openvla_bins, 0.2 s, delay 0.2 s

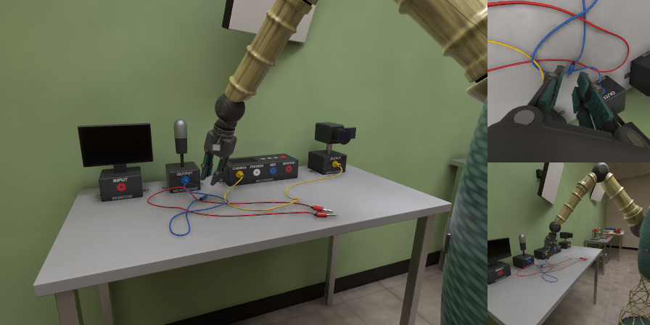R -103 41 929, -28 86 44, -87 -41 25, 26. Base. Camera 372, 0 -97 -26

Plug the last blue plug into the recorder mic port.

118 134 124 121 130 121 45 128 128 128
